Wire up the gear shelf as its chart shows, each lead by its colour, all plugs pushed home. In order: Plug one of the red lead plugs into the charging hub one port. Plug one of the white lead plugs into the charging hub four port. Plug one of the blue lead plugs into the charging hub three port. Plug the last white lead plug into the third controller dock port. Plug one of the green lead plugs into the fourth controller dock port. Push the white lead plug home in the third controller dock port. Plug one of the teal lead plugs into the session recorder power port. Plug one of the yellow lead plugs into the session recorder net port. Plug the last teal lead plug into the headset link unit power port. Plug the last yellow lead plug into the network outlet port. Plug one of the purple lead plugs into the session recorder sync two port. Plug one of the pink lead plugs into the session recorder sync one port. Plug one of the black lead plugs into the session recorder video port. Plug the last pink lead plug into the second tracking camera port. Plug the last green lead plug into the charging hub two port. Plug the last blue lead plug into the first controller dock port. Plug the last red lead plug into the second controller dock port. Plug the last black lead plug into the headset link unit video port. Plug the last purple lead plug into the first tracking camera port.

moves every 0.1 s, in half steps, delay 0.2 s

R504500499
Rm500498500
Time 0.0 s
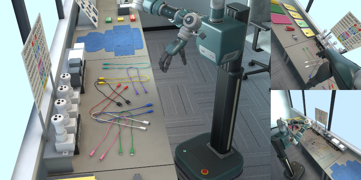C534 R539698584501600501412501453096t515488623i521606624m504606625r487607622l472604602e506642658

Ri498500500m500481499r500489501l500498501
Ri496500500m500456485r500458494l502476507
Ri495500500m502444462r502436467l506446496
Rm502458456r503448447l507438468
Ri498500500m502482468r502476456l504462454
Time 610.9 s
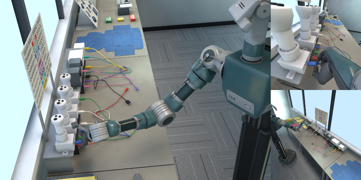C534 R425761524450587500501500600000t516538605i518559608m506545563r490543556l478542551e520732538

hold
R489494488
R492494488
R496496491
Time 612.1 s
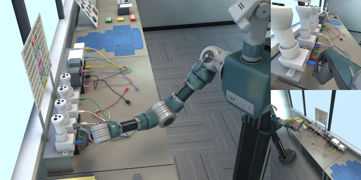C534 R426761523449586500500500600000t517539604i519553606m506545562r490543556l478542551e521733538

Rt501500501m500499502r500500501l501499501
Ri500498500m500499503r500499503l501499502
R500496500i500499500m500499503r500499502l501499502
Rt501500501i500501500m500500502r500499502l501499503
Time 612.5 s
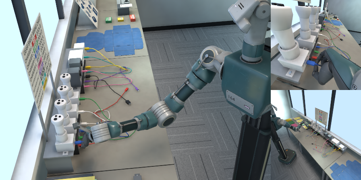C534 R426761523449586500500500600000t517538605i519553607m506545563r490543556l478542551e521733539

R501496502t500498501i499503500m500500507r500497504l500499503
R503494501i499504500m500500507r500499507l501498504
R504494502i499504500m500500504
R506492501m500500503l500499503
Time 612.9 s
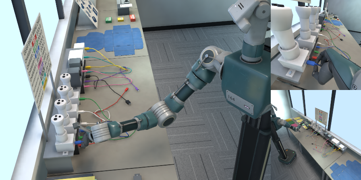C534 R426760523449586500500500600000t517537606i519555608m506544567r490541560l479540554e521734539

R506492501m500500503r500500502l500500502
R503492501m500500502
Ri500499500m500500501l500501501
hold
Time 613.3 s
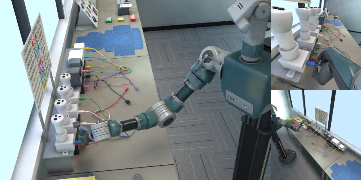C534 R427759523449586500500500600001t517536607i518559608m506543573r490541565l479538558e522734539

hold
R503498501500498500500t500501500i500498500
R503498501500496500500t501504500i501495500
R501500502500496500500i501494500
R500500500500496500500t500499499i500499499
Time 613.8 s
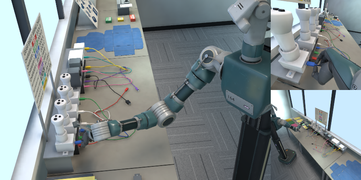C534 R426759523450586500499500600000t517536607i518559608m506543574r490540566l479539559e521734539

R496500498500496500500t501506496i501493496m500500499r500500499l500500499
R493502497t502513492i503487492m500500497r500500497l500500497
R492502496t502517490i503484490l501500497
R488500496m500500497r500500497
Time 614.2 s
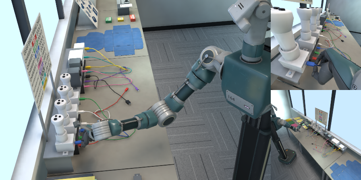C534 R426759524450587499497500600000t517536607i518557608m506543574r490540566l479539559e522734540

R485498496m500500497r500500497l501501498
R481496496i503484490m500500497l500501498
R478496496m500500497r500500497l500500498
R475496495m500500497r500500497l500500498
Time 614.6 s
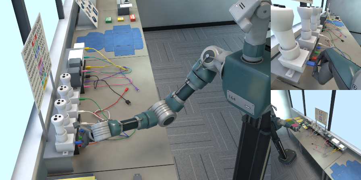C534 R426760523450587499497499600000t517537607i519557608m506543570r490540562l479540556e521733540

hold
Rm500500497r500501497l500501498
hold
hold
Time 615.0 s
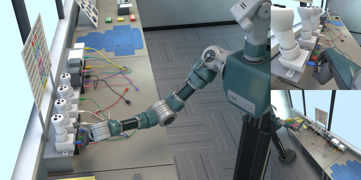C534 R426760523450587499497499600000t517537606i518557608m507544566r491540559l479540553e521733539

R481496493m500501498r499501499l500501499
R486496493
R487496492
R489494491r500501499
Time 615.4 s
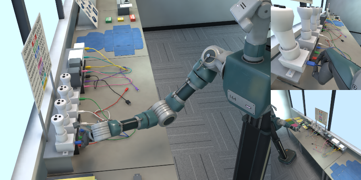C534 R426760523450587499497499600000t517537606i518557608m507544563r490541557l478541551e521733539

R486494490
R482494491
R478494493
R474494493
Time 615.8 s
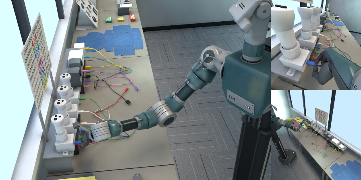C534 R426760523450587499497500600000t518537607i519557608m507545563r490542556l478542551e521733539

hold
hold
hold
hold
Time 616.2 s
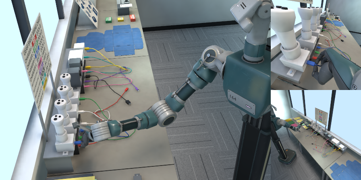C534 R426760522450587499497500600000t517537607i519557607m507545563r490542556l478542551e521733538

R491498497i503485492r500501500
R502498499500500500500t501509494i502491495m500500503r500499502l500499501
R504498499t500497498i500503499m500499506r500499504l501499503
R509496499t500490500i499510500m500497509r500498508l501498507
R519482499t499488501i498512501m500499508r500499505l500499504
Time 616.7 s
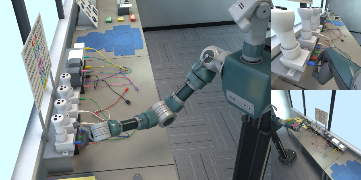C534 R426760523450587499497500600000t518537607i519557607m507544564r490542557l478541552e521733539

R536468500t499491501i498510501m500501506
R558464504500498500500t500497500i499503500r500500502l500500502
R575472505e534526533
R578486505500496500500i500499500r500500502
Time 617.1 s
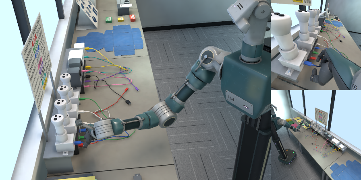C534 R431756522450587499497500600015t517526607i517568608m507543574r490541563l478540556e523735540

R572498503r500500502l500500501e547530517
R559504502500496500500e549530498
R546502501e543524488
R527500501l501499501e525514491
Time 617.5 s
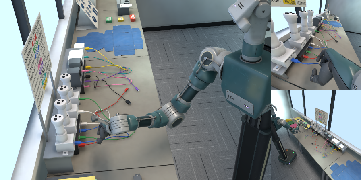C534 R447753524450587497494500600015t517526606i517568608m507544574r490540566l478540559e532742546

hold
hold
hold
hold
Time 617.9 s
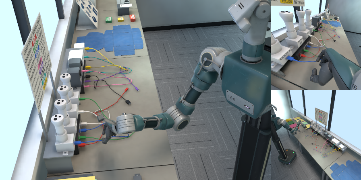C534 R451753524450587497493500600015t517526606i517568608m507544574r490540566l479539560e538745545

Rt500498504i499504506
Rt501488514i498515515
Rt500474517i498529516
Rt500467512i499532509
Rt499475504
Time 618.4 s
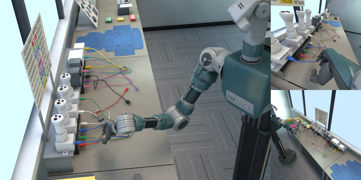C534 R451753524450587497494500600021t518523612i516573615m507544574r490540566l479539560e538745545

Rt498487500
Rt498494499
hold
hold
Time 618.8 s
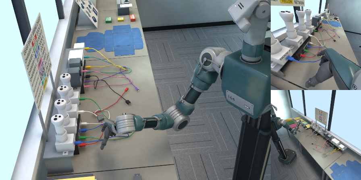C534 R451753524450587497494500600070t516490624i515605624m507544574r490540566l479539560e538745545

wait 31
R514502517500486500500t499508502i500491502e525512519
R526504538500470500500t499514502i500485502e551524543
R537504555500458500500t499515501i500484501e566524576
R538504561500452500500t500511500i500489500e566512603
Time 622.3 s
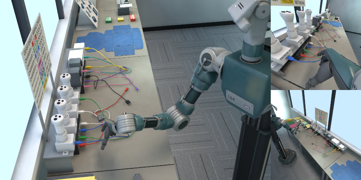C534 R452754525451587495490500599070t515489623i515603624m507544574r490540566l479539560e540746546

R539506563502448499500t500509500i500490500
R538506561502448499500t500511500i500488500
R540504560500448500500t500511500i500489500
R540504560500450500500t500509500i500488500e573462620
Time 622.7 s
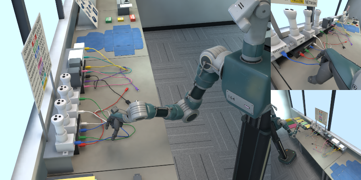C534 R459755537456587479457500590045t515505625i515586626m507544574r490540566l479539560e555749566

R540504560500450500500t500509500i500493500e570446619
R537506559500448500500t500509500i500494500e568434613
R537506559500448500500t500506500i500498500e566424605
R539506558500448500500t501505498i501489498m500500499r500500499l500500499e557412599
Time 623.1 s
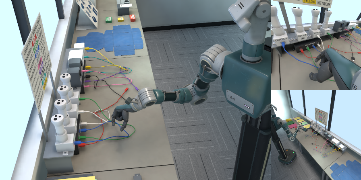C534 R468757550468588464426500568026t515517625i515572626m507544574r490540566l479539560e570741591

R539506558500450500500t500502500i500498500m500499500r499500500l500501500e545400593
R538506557500450500500t500505499i500495499r500500499e534390583
R536506558500448500500t501515497i502489497m500500498r500500498l500501498e523402564
R536506558502448499500t500501500i500501500m499500500r501500500l500499500e518428541
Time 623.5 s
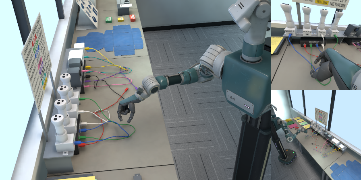C534 R476758563484588455406500535014t515525624i516564625m507544574r490540566l479539559e582723613

R534506559502450499500i499505501r500500501l500499500e514464517
R534506554500450500500e512502497
R532506548498454501500e507532481
R529504540500458500500e498544475
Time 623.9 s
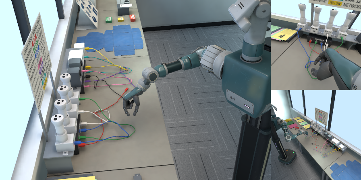C534 R484759576502588453400501498009t515529624i516563625m506543574r491540566l479539559e587707622

R524502532500466500500e490538478
R517502522500474500500e486520490
R509500511500486500500
hold
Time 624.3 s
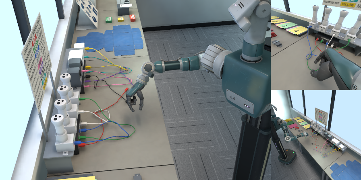C534 R491760586515588455405500469014t515526624i515566625m506543574r490540566l479539559e588715618

R502500499
Ri500501500
B500499501
B496494508
B488483521
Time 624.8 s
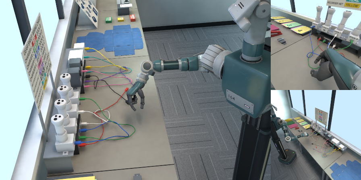C534 R492760587518588456407500463014t515526624i515566625m506543574r490540566l479539559e587715618

B481472534
B476464542
B476463544
B478467539
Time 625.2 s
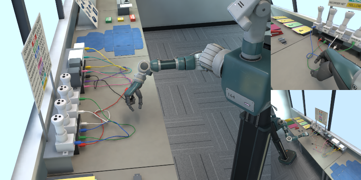C534 R489760588520588457409500458014t515526624i515567625m506543574r490540566l479539559e581715624

B484476529
B492488515
B495494509
B489489516
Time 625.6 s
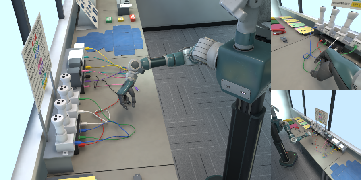C534 R481761591525588459415500448014t515526624i515567625m506543574r490540566l479539559e569715637

B478477531
B469467542
B466464545
B470469540
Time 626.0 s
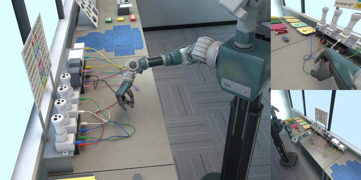C534 R479760589527588461418500443014t515526624i515567625m506543574r490540566l479539559e564715641

B479478529
B491490514
B493494511
B484489521
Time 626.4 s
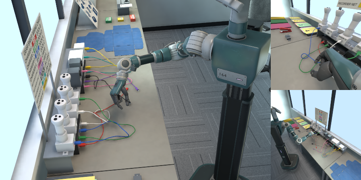C534 R473761594532588464425500434014t515526624i515567625m506543574r490540566l479539559e553715654

B471478537
B463471545
B462470545
B468475538
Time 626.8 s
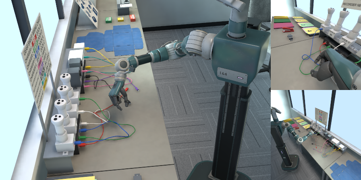C534 R472760592534588467429500429014t515526624i515567625m506543574r490540566l479539559e547715658

B481485523
hold
hold
hold
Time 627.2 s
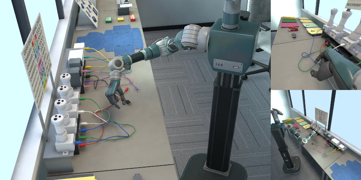C534 R469761596538588470438500422014t515526624i515567625m506543574r490540566l479539559e537715668

hold
R499500506500500500500
hold
hold
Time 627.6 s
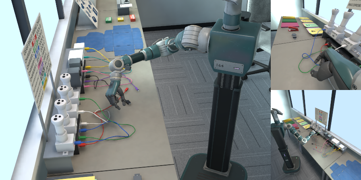C534 R470760594537588470437500422014t515526624i515567625m506543574r490540566l479539559e537715667

R502500496
hold
hold
R502502518502486499500
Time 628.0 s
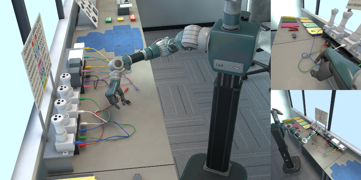C534 R469760595537588470438500422014t515526624i515567625m506543574r490540566l479539559e537715668

R502506539502470499500
R502508557500456500500
R502510564501450502500
R504510567501446502500
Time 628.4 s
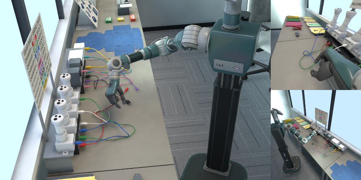C534 R470761599541588475446501416014t515526624i515567625m506543574r490540566l479539559e535714667

R507510568500446500500
R505510569500446500500
R505510569500446500500
R505510569503446501500
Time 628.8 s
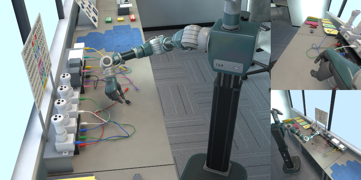C534 R470764614546588492482500402014t515526624i515567625m506543574r490540566l479539559e526710666

R507510568503446501500
R507510568501446502500e457468486
R507510568500446500500
R508508569500446500500
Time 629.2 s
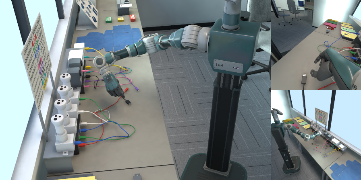C534 R471766630546588510521500402014t515526624i515567625m506543574r490540566l479539559e518705663

R508508569501446502500
R508508569501446502500
R508510569500446500500
R508512569500446500500
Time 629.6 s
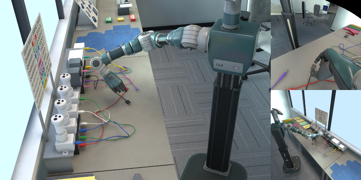C534 R472768646538589527557500418014t515526624i515567625m506543574r490540566l479539559e512700662

R509514568501446502500
R508524559501452502500
R507534546500462500500
R504536528500478500500
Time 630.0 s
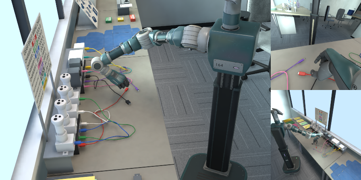C534 R473771662525589539585500447014t515526624i515567625m506543574r490540566l479539559e510696662

R503530512500490500500
R504518502
R503508498
hold
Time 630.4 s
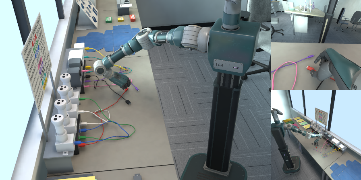C534 R473778670517589543593500464014t515526624i515567625m506543574r490540566l479539559e510697661

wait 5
R502498496
hold
hold
hold
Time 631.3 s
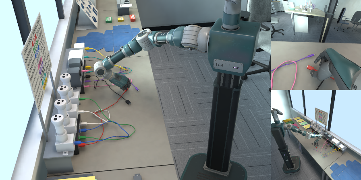C534 R473780669517589543593500464014t515526624i515567625m506543574r490540566l479539559e510698661

R506508501497504502500
R508518504495506503500
R509526506495506503500
R506526506
